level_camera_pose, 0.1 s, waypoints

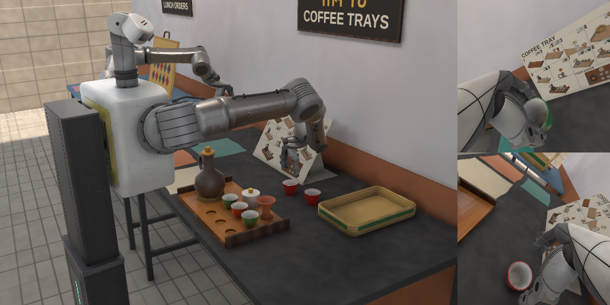R 216 712 1653, 1 100 0, -32 0 95, 83, tips 11 1 134, 25 100 136, 7 100 135, -11 43 71. L -37 525 1915, 1 100 0, -70 1 -71, 49, tips 13 -17 134, 26 -82 136, 7 -83 136, -11 -47 60. Base. Camera 828, -1 36 93, 100 4 0
R554678663501600500468500595083t500500500i500500500m500500500r500500500 L491631729501600500430501429049t500500500i500500500m500500500r500500500 B500500500

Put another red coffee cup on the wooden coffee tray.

R554685665501600500468500595083 L491631729501600500430501429035t502490499i498505500m500504499
